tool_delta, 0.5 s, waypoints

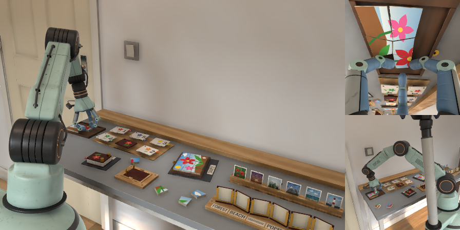R -355 611 1390, 23 97 -11, 80 -13 58, 29, tips 0 -25 133, 20 13 133, -16 10 131. Base. Camera 1427, 1 36 93, 100 -3 0

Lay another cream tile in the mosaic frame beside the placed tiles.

R500499500t500499500i501501500m499500500 B500500500
